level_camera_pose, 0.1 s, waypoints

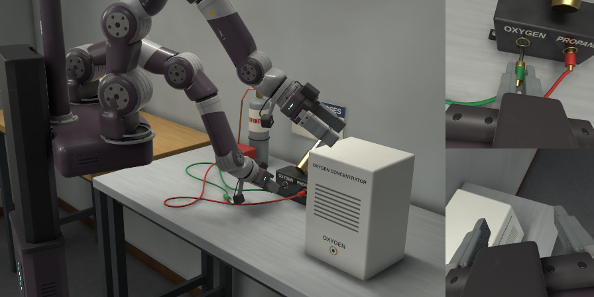R 241 374 1210, 78 57 -26, -33 1 -94, 94. L 149 686 1653, 58 60 55, 67 2 -74, 14. Base. Camera 742, 0 32 95, 100 0 0
R560594552578557474467501406094 L537672663558560555567502426014 B500500500

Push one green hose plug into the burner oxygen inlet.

R560593553 L541672666559560554566502425000
